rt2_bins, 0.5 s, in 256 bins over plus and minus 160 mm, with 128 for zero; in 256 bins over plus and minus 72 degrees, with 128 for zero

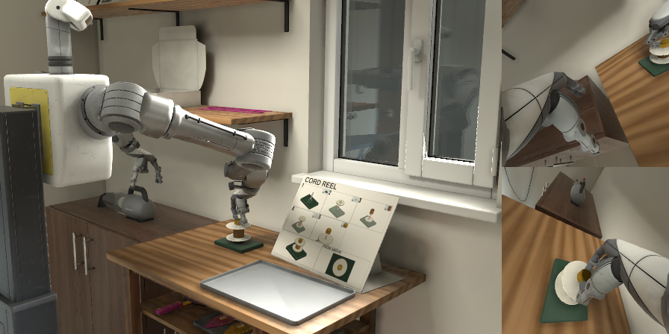R 693 -19 88, -1 0 -100, 39 92 0, 12, tips 17 32 121, 18 73 123, 7 47 76, -11 43 67. L 517 289 218, 0 0 -100, -99 -12 0, 104, tips 9 11 133, 26 -112 135, 7 -113 135, -11 -43 71. Base. Camera -704 -1445 673, 70 69 -19, 70 -72 -1

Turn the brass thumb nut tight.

0 128 129 128 128 129 41 255 128 128 128 128 128 128 128 128 125 128 129 124 128 128 128 128 128 128 0 128 128 128 128 128 128 128 128 128 128 128 128 128 128 128
